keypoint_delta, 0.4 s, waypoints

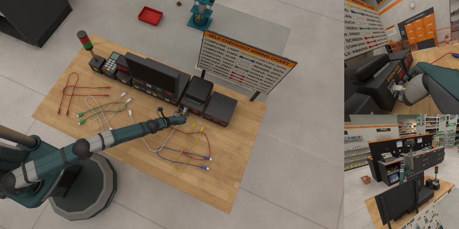R 69 1194 463, 35 50 79, 92 -1 -40, 7, tips 13 33 123, 15 65 125, 7 45 63. Base. Camera 2088, 0 94 35, 100 0 0

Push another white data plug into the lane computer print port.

R494484488497500501506500497t502495501i499500500m499500507 B500500499
